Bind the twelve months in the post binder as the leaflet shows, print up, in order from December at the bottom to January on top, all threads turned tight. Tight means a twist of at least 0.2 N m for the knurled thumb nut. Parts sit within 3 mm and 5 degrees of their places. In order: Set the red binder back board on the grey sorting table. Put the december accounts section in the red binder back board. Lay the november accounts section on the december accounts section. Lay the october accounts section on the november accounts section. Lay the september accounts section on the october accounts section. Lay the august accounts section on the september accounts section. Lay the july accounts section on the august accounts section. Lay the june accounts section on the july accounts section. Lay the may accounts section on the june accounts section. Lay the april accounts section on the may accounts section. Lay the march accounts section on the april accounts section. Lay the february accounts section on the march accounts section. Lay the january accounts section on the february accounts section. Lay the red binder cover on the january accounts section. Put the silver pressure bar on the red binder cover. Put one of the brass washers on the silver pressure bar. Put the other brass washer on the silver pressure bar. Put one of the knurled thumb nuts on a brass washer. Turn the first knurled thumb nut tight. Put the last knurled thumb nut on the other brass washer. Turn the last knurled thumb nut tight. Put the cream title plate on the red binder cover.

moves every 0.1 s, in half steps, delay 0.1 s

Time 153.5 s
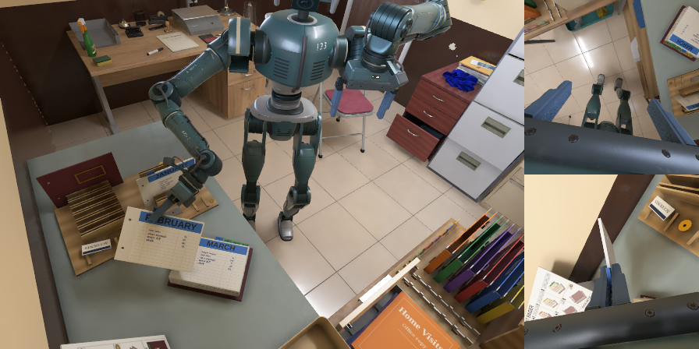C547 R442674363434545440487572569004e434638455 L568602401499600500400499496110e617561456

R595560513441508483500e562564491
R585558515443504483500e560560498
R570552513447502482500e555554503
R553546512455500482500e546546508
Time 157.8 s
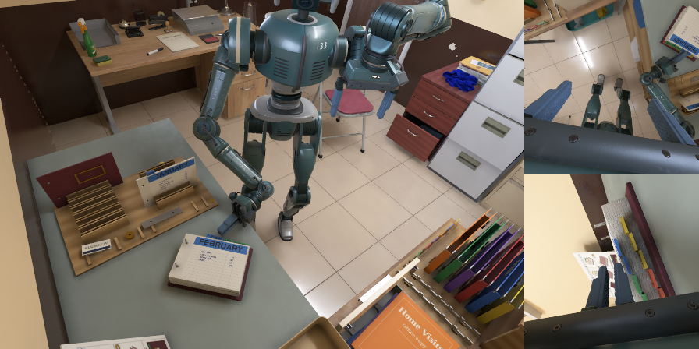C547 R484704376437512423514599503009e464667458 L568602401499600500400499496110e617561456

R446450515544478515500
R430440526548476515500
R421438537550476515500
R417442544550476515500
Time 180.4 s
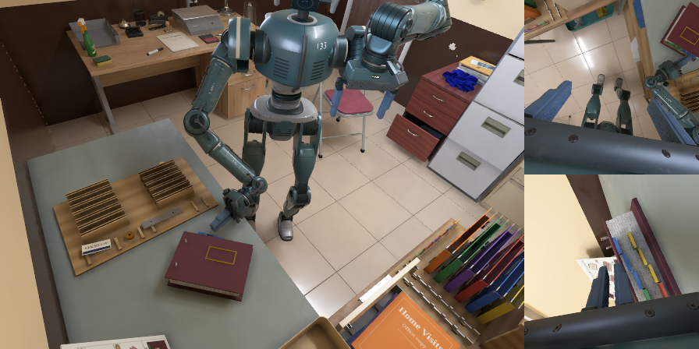C547 R477703378437513423520598500009e457655450 L568602401499600500400499496110e617561456

hold
hold
R500468500500500500530
R499438498499498496500
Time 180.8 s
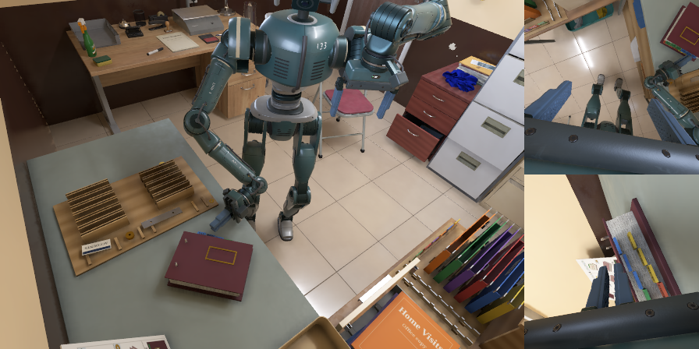C547 R477703378437513424520598500009e457655450 L568602401499600500400499496110e617561456

R503430495499490482500
R506438492497478468500
R509440487496468455500e422446520
R512442482495462452500
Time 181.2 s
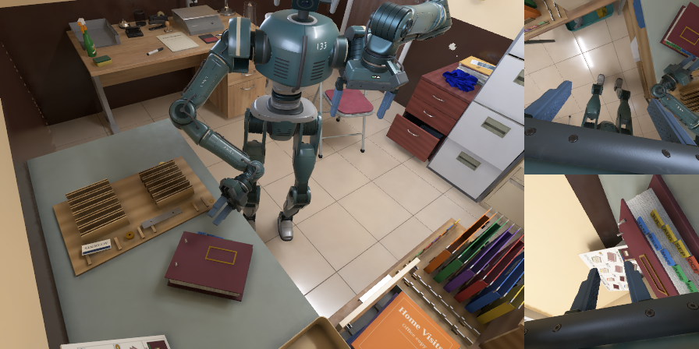C547 R478689377449521417536593502039e447647451 L568602401499600500400499496110e617561456

R512444482493458454500
R512440482490454459500
R508438483490450463500
R504438484489446470500
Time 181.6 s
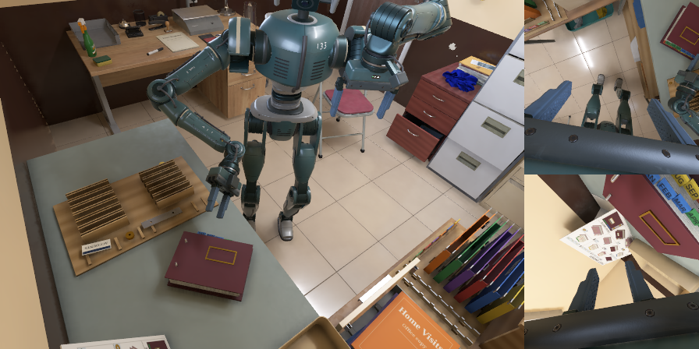C547 R481676373486528405562577513039e430636459 L568602401499600500400499496110e617561456

R493440491490442480500
R486444502491440490500
R472456512495446504500
R464470521498450513500
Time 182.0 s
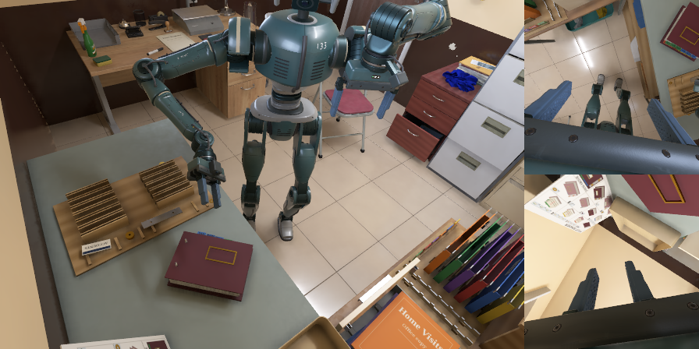C547 R479663372529521407562571535039e417627474 L568602401499600500400499496110e617561456

R463482525501458516500
R465496524505470517500
R469502521507480519500
R471504521505482519500
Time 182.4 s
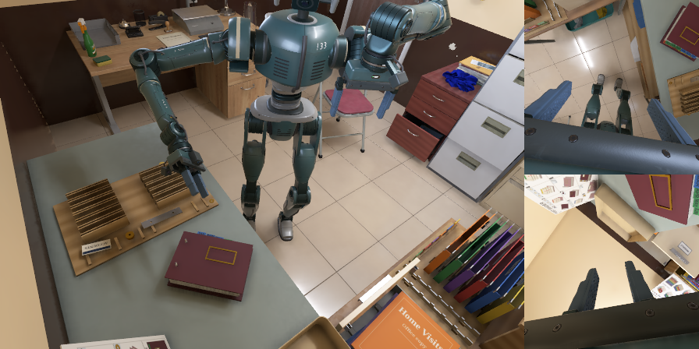C547 R471660377550527418541576550039e411624486 L568602401499600500400499496110e617561456

R471500521505482517500
R457506533508478523500
R436510547512472536500
R424520561519468545500
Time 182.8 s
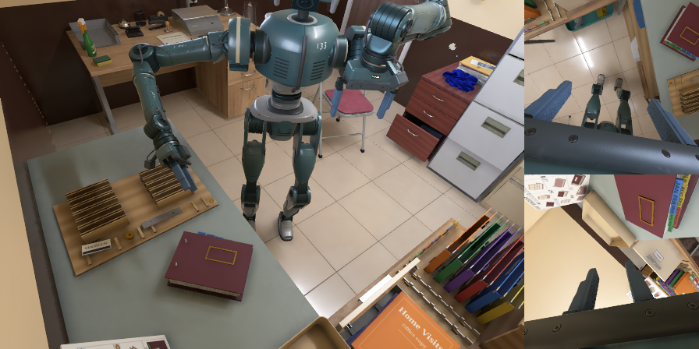C547 R463661384556540428520578559039e410622492 L568602401499600500400499496110e617561456

R420526562521472546500
R429528558522478542500
R439526549521484536500
R457518533515490523500
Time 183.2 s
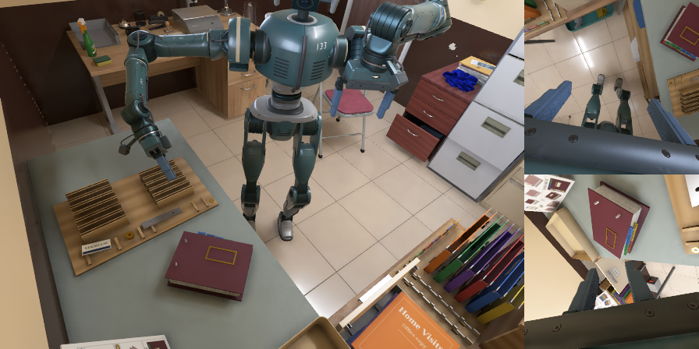C547 R447666396551567446483569570039e408615498 L568602401499600500400499496110e617561456

R482508516507494510500
R497502503
hold
hold
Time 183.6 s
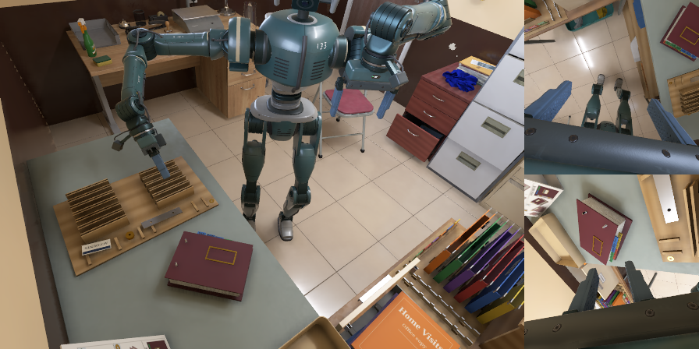C547 R443668399548573451476564573039e408613499 L568602401499600500400499496110e617561456

hold
hold
R502500499
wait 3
B504502500
B514508500
B528517500
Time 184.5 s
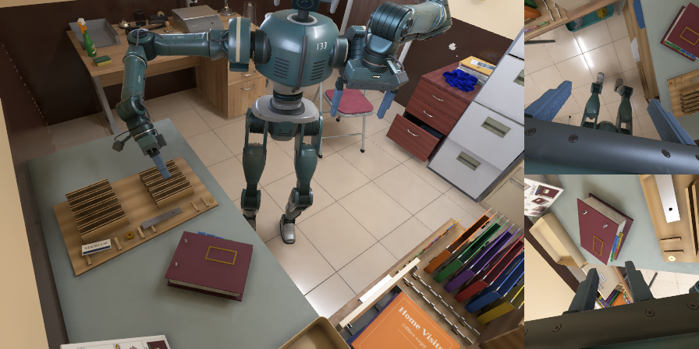C547 R444668398548573451476565572039e408613499 L568602401499600500400499496110e618561455

B539524500
B545527500
R502500499 B544526500
B536521500
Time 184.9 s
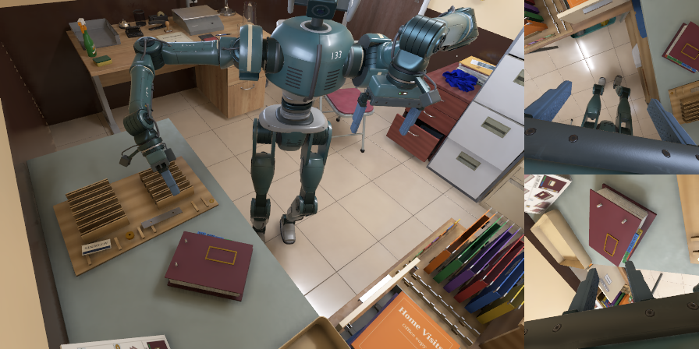C547 R455668382548573451476564573039e418613484 L580603384499600500400499496110e627561441

B524514500
hold
hold
hold
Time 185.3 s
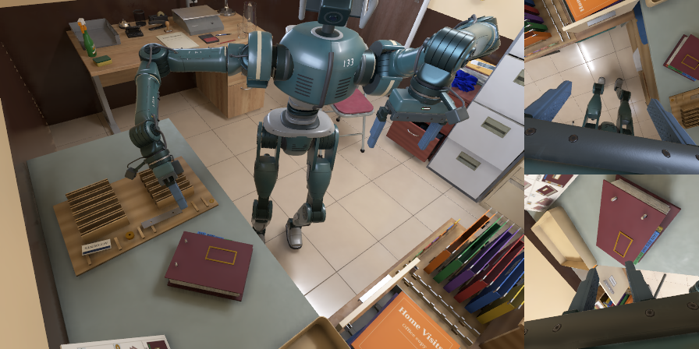C547 R460668373548573451475564573039e425613473 L585603375499600500400499496110e634561430

hold
hold
hold
hold
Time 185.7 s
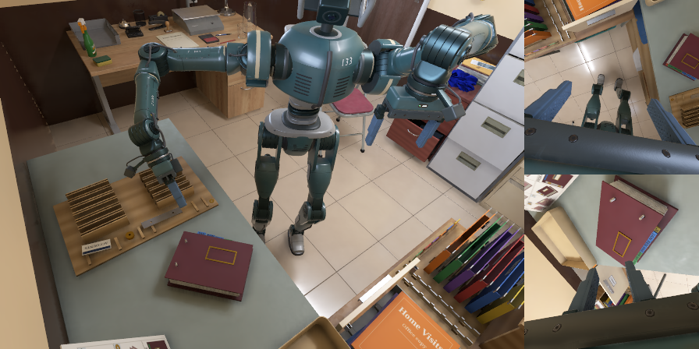C547 R460668374548573451476564573039e424613474 L584603376499600500400499496110e634561431

hold
hold
hold
R500506500 L500506500
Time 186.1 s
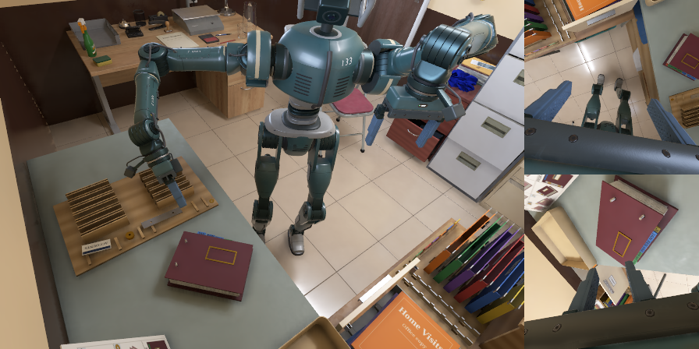C547 R460668374548573451476564573039e424613474 L584602376499600500400499496110e634561430

R500518500e500518500 L500518500e500518500
R500536500e500536500 L500536500e500536500
R500548500e500546500 L500548500e502546499
R500552500e500544500 L500550500e502546499
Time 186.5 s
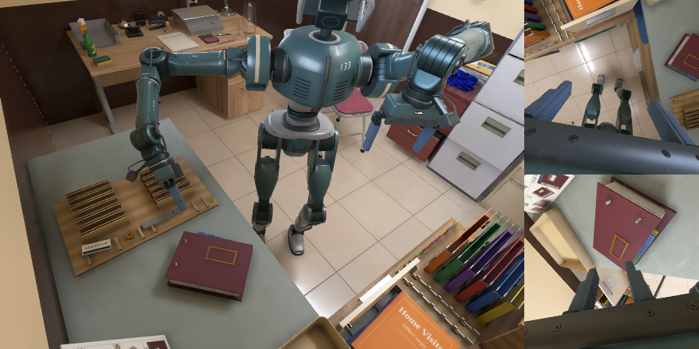C547 R460673374548573451476564573039e424617474 L584608376499600500400499496110e634565430

R500546500e500544500 L500546500e502544499
R500542500e500544500 L500544500e500544500
R501538502e501540502 L500536500e498540501
R500522500e501532502 L500522500e496532501
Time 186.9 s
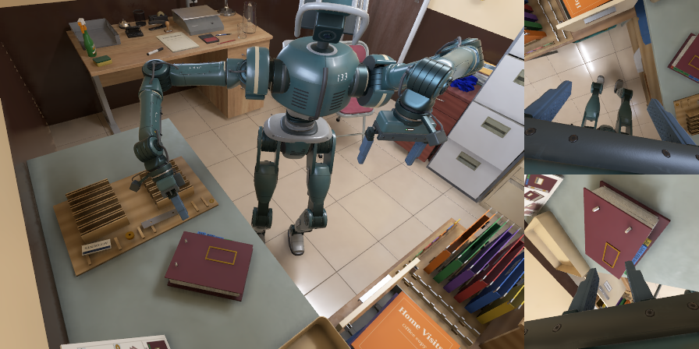C547 R460683374548573451476564573039e424627474 L584618376499600500400499496110e634575430

Le496514501
hold
hold
hold
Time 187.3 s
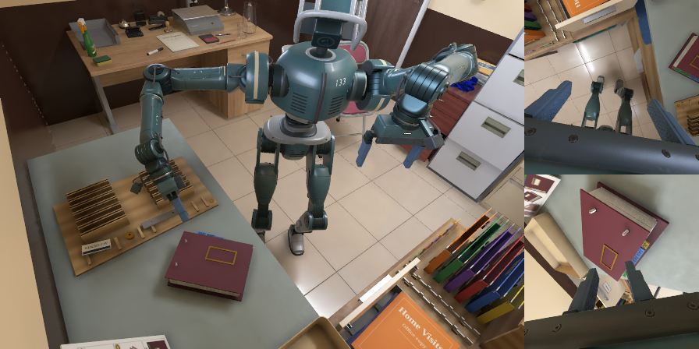C547 R460685374548573451476565572039e424631474 L584619376499600500400499496110e634579430

L500502500
R488506510504498507500
R466516528512494520500
R442528546519488532500
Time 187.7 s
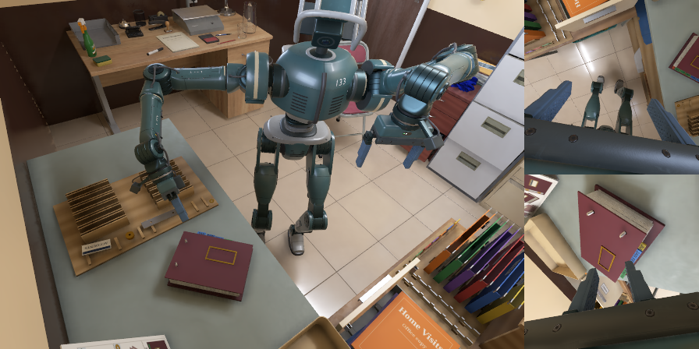C547 R458686375545576453472562574039e424630474 L584620376499600500400499496110e634579430

R426538561527486542500
R419544567532486547500
R423544566534488546500
R436540553531490543500
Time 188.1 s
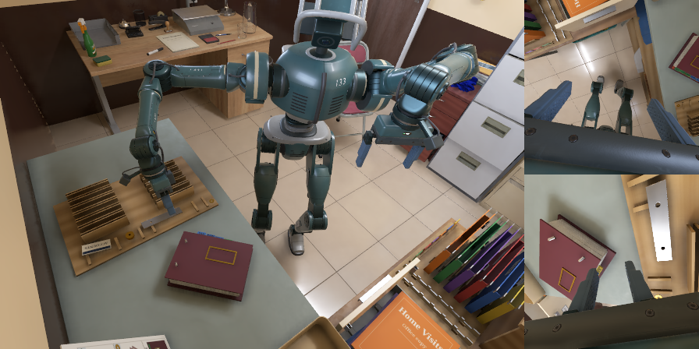C547 R443694388523594474450535579039e424628476 L584620376499600500400499496110e634579430

R453534538527492538500
R470524525523496529500
R482518516517498522500
R490510507511498516500
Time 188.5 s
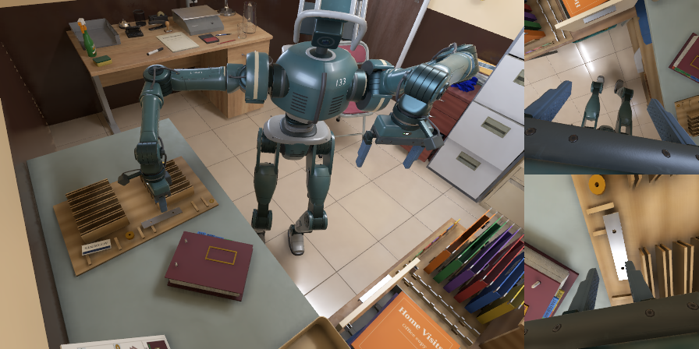C547 R433700396499600492441506580039e424631473 L584620376499600500400499496110e634579430

hold
hold
R501528502502500499500
R499556502502502501500
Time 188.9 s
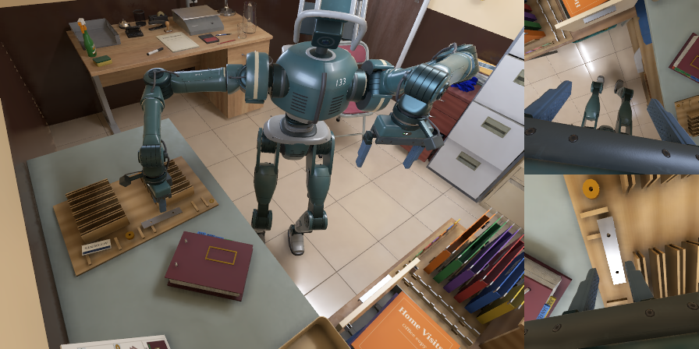C547 R432701396494600496440500580039e424633472 L584620376499600500400499496110e634579430

R496562501
R496550501
R498540501
R500534500
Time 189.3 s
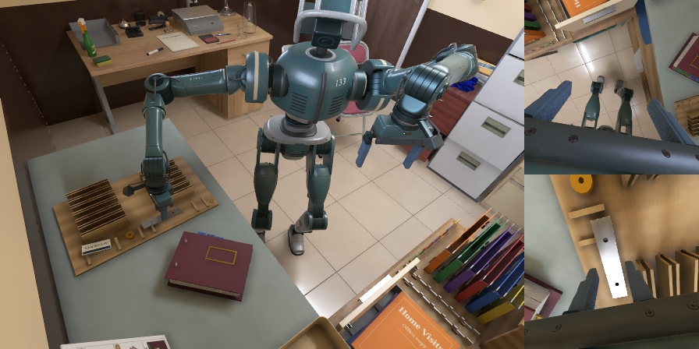C547 R432713397494600497441499580039e425637470 L584620376499600500400499496110e634579430

R499528498
R498522501
hold
R500502500
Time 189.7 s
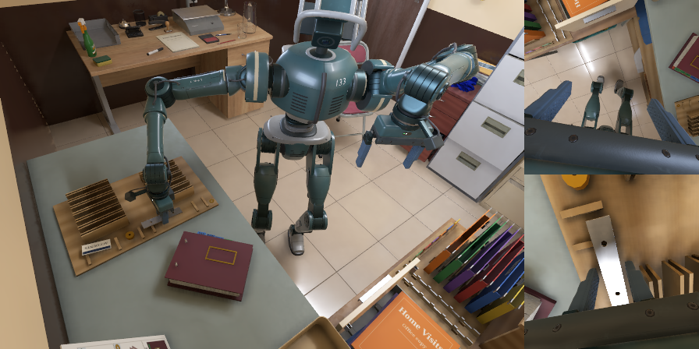C547 R432719397494600497441499580039e426639468 L584620376499600500400499496110e634579430

hold
R500500500500500500461
R500500500
hold
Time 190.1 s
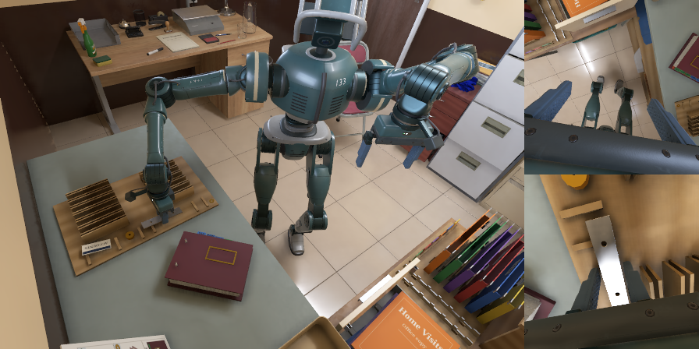C547 R432719396494600497441499580029e426639468 L584620376499600500400499496110e634579430

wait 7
R498500501
hold
hold
hold
R500486500
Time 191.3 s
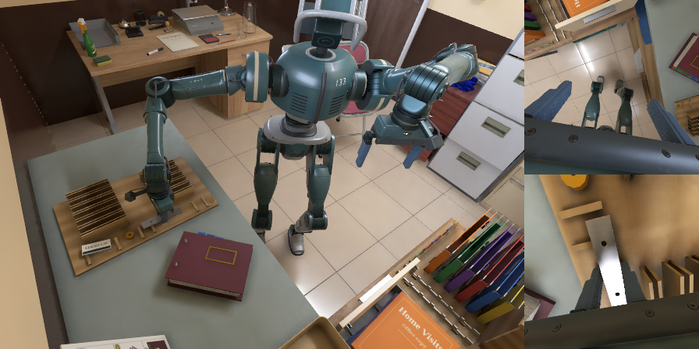C547 R431719397494600497441499580027e426639468 L584620376499600500400499496110e634579430

R500468500
R502446499
R505436496499498498500
R521440478498486494500
